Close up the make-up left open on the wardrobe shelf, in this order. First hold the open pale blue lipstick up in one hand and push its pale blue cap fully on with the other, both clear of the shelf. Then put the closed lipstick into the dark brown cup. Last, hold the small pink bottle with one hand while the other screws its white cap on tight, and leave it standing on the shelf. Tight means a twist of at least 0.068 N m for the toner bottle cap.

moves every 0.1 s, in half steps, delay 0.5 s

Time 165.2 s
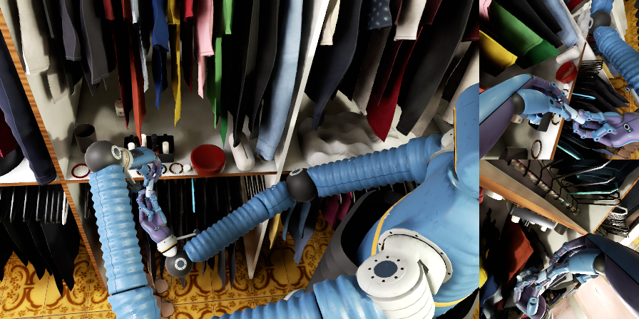C550 R458772436484411542426539555013t514530645i525556642m507560643r491536557e582783462 L456758438507600506442509419011t513469644i525443643m505442643r491464558e481748314

Rt505541492i497481491m501478489 Lt502475498m501513494
Rt504537494i496483492m501480490 Lt502477498
Rt503525497i497489495m501485493 Lt502480499m500512494
Rt501508499i499497499m501495498 Lt502481498i497510496
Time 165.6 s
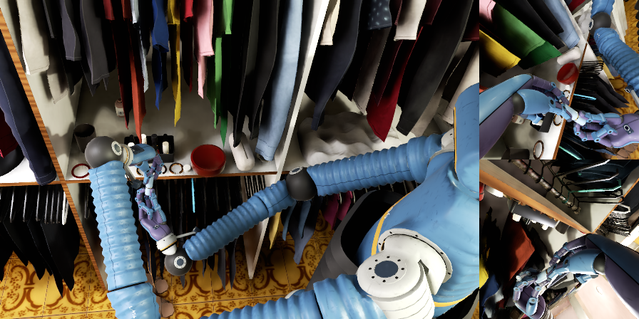C550 R458770436485410542426538555011t513531645i523556642m503559643r491536557e582782462 L457756439507600506442509419012t514471644i525443643m505443643r491464558e480747315

Rt500500499i500501500m499500500 Lt502482498m500511494
hold
Rt500500501i500501500m500500499 L504494501t502483499i497509496
Rt500499500m500500499 Lt502484499m500510495
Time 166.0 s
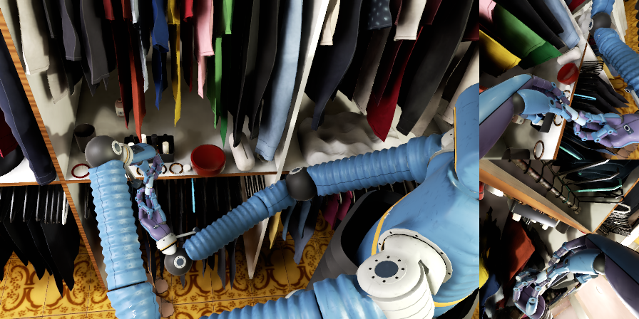C550 R458770436485410542426538555011t513531645i524554642m506559644r491536557e582782463 L457755439507600506442509419012t514470644i526443643m506443644r491464558e480747315

Rt500498500i500503499m500502499 Lt502485499
Rt500493500i499507499m500506499r500498504 Li497508497
Rt501490500i499509499m501506499r500498506 Lm501510495
Rt502492500i499505500m501502499r500499508
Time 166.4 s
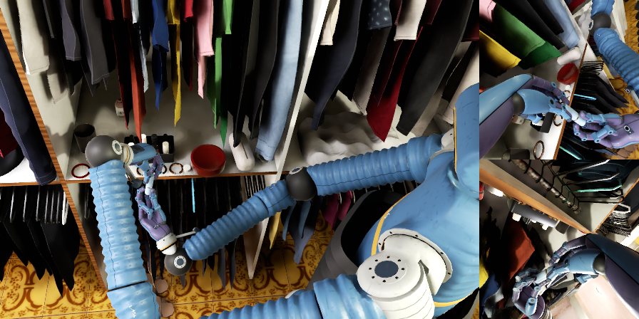C550 R458770436485410542426538555015t513529644i525556642m505561644r491536557e582782463 L457755439507600506442509419012t514471644i526443643m505443644r491464558e480747315

Rt501497500m501499500r500499507
Rt501500500i500499501m501497500r500498506
Rt500498500i500502501m500501500r500498504
R502502499 L502490501
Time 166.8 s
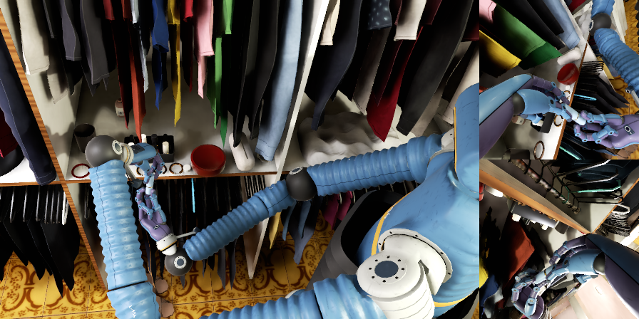C550 R458770436484410542426539555022t513525644i525560642m505564643r491535558e582782462 L457755439507600506442509419012t514471644i526443643m505443643r491464558e480747315

R503508497r500500501 L501484504502498499500
R503516489504500499500r500500501 L491480511506494498500
R504522480506502498500t500498500i500501500m500501500 L478478517512488498500
R508526470509502495500t500495500i500504500m500504500 L456476526520480496500
